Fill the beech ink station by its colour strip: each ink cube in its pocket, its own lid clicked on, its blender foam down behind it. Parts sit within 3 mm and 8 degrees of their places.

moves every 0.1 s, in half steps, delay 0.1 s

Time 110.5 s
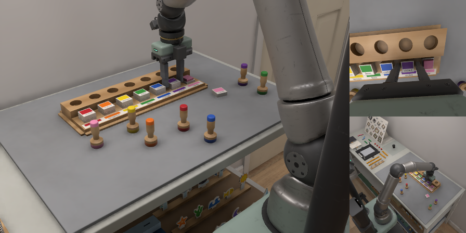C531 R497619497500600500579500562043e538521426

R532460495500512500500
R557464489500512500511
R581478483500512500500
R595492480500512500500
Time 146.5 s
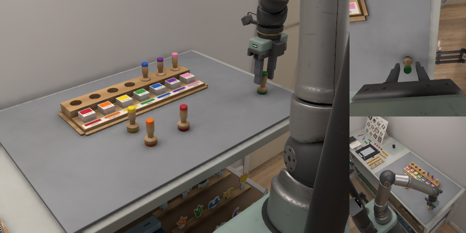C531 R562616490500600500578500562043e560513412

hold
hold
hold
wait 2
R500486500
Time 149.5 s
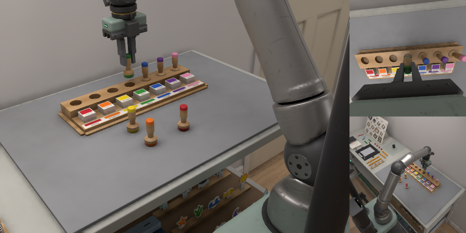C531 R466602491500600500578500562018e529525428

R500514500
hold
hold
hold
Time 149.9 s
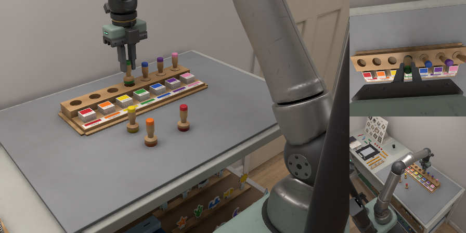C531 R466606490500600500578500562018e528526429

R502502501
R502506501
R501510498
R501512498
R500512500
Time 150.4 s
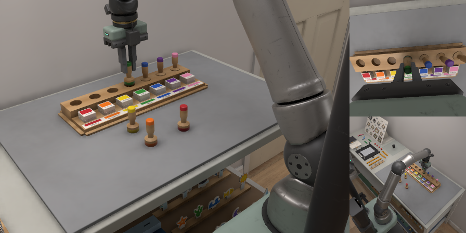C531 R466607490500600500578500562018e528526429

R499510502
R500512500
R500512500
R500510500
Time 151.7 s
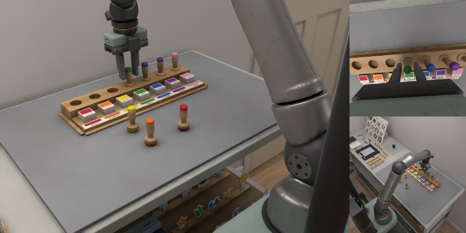C531 R466611490500600500578500562033e528526429

R501462496
R501448492500500500510
R504450465
R508466433
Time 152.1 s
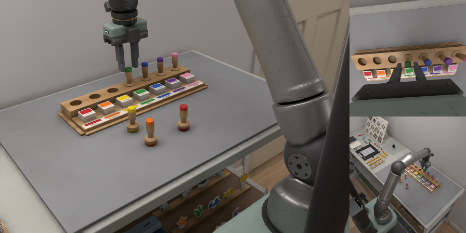C531 R466603490500600500578500562035e529525427

R511480412
R511490408
R511496408
R511500406
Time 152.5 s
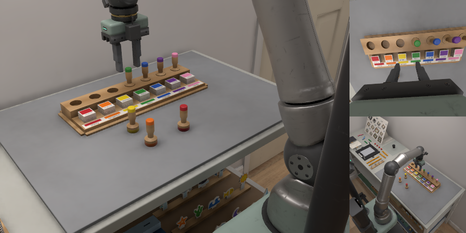C531 R468598472500600500578500562043e536518416

R511504406
R511508408
R510516421
R508524439
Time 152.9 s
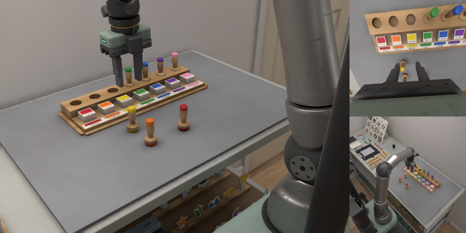C531 R471598452500600500578500562043e543513404

R504528465
R501528485
R499522497
R500514500
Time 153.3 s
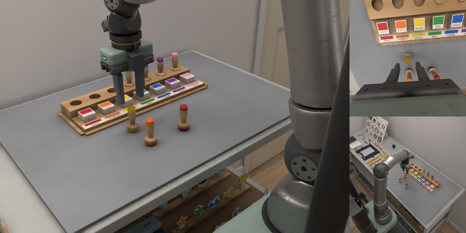C531 R472604443500600500578500562043e545512401

R500508500
hold
hold
R500510500
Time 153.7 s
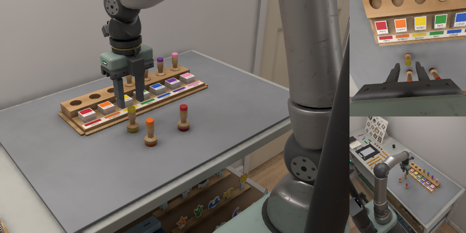C531 R472606443500600500578500562043e544512402

R500522500
R499530502
R499532502
R502530501
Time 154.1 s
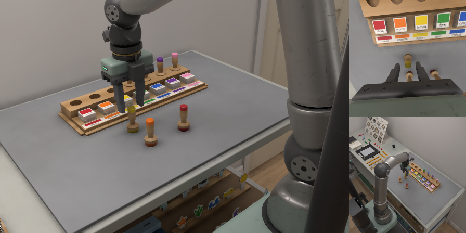C531 R472610443500600500578500562043e543513403

R500522500
R500512500
R500506500
hold
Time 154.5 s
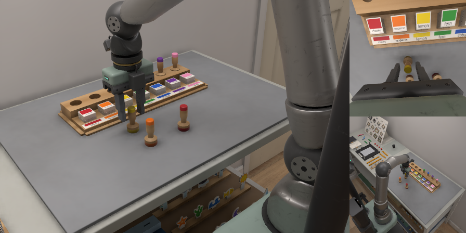C531 R472615443500600500578500562043e541513404

hold
R500500500500500500466
hold
hold
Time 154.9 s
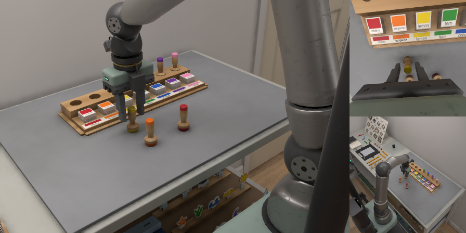C531 R472616443500600500578500562025e541513404

hold
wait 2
R500488500
R499472502
R497454509
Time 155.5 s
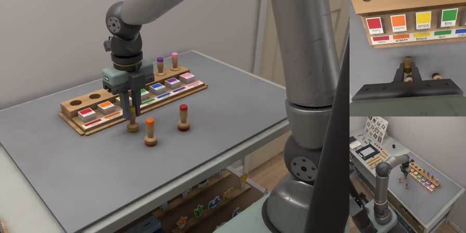C531 R472615443500600500578500562018e541513404

R490442522
R480444548
R469454572
R462472586
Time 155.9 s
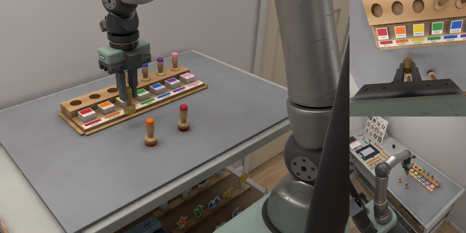C531 R469603449500600500578500562018e542513404

R460488590
R462498592
R462504591
R466510579
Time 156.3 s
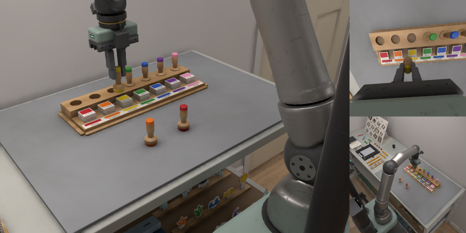C531 R461599468500600499578500562018e532519416

R473514561
R483520534
R493526512
R499520502
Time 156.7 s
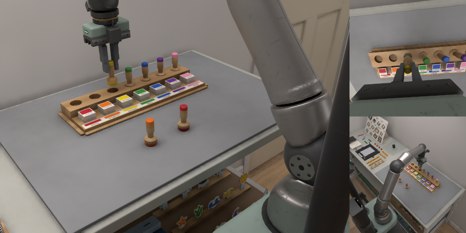C531 R455602482500600499578500562018e524526426

R500512500
hold
hold
hold
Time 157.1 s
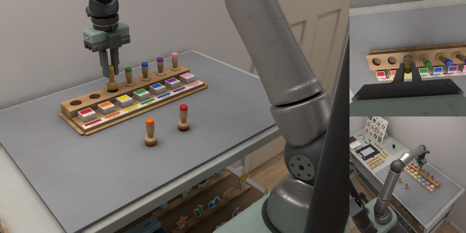C531 R455605482500600500578500562018e524527427

R501504498
R501508498
R498510499
R498510499
R500512500
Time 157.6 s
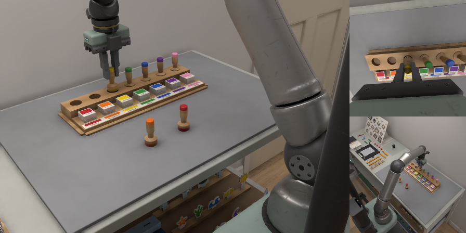C531 R455607482500600500578500562018e523527427

R502512501
R500510500
R500510500
R500510500
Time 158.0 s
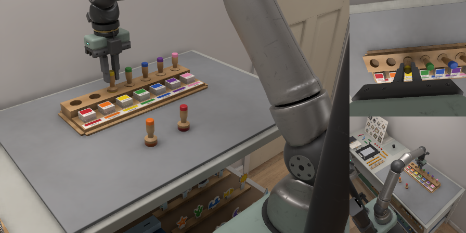C531 R455609482500600500578500562018e523527427

hold
hold
R500500500500500500515
hold
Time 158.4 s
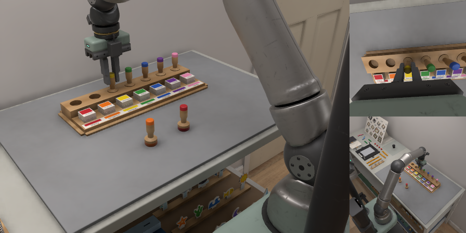C531 R455611482500600500578500562018e523528427

hold
hold
hold
R500490500
R500478500
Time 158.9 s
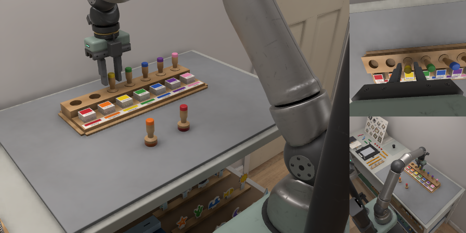C531 R455611482500600500578500562033e523528427

R501462496
R503446492500500500510
R516450470
R534466438
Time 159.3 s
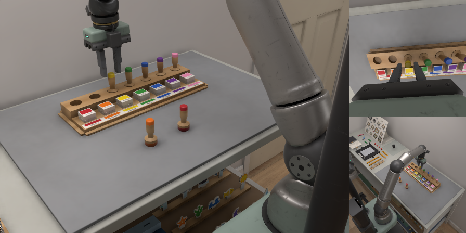C531 R455603481500600500578500562033e525526425

R543480418
R545490414
R546498417
R546500415
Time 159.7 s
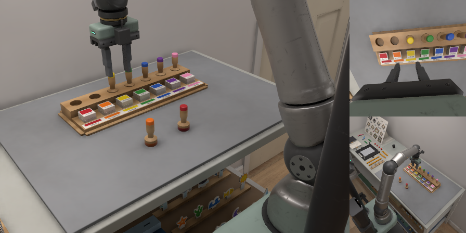C531 R464598465500600500578500562043e535517413

R546500415
R546502415
R545504414
R545508414
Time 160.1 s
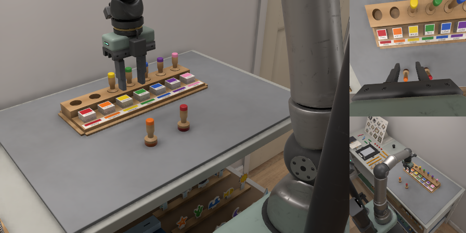C531 R474598446500600500578500562043e547511400

R540514427
R532522443
R517528466
R507528486
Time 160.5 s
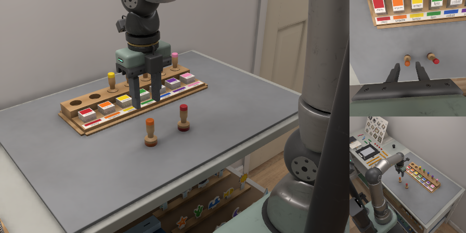C531 R483601430500600500578500562043e557510390

R501522498
R500514500
hold
R500502500
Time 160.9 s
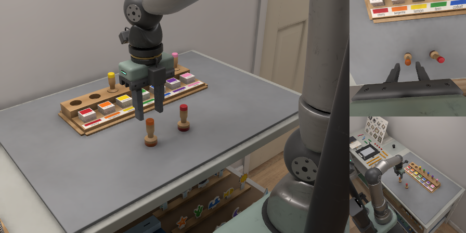C531 R483606428500600500578500562043e556510390

hold
hold
R500512500
R501524503
R499532502
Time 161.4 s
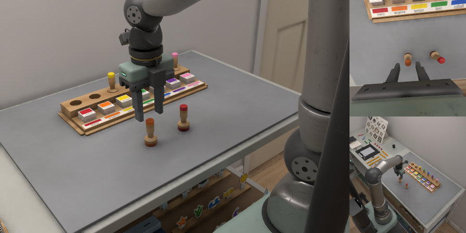C531 R483607428500600500578500562043e556510390

R500532500
R500528500
R500520500
R500512500
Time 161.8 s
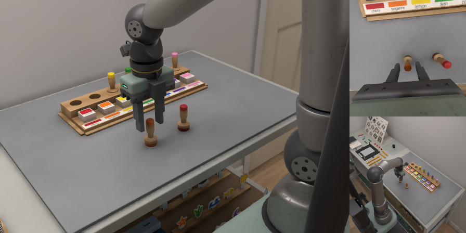C531 R484614428500600500578500562043e553510393

R500506500
R500502500
R500502500
R500500500500500500466
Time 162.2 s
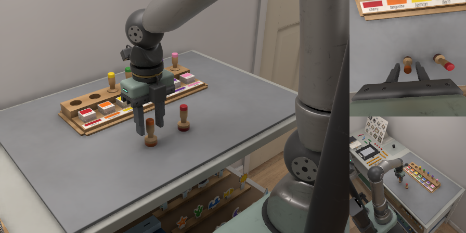C531 R483616428500600500578500562043e552510393

R500500500
hold
hold
hold
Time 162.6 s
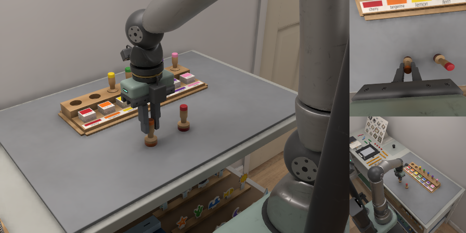C531 R483616428500600500578500562018e552510393

hold
R500486500
R497470503
R489452513
R478444526
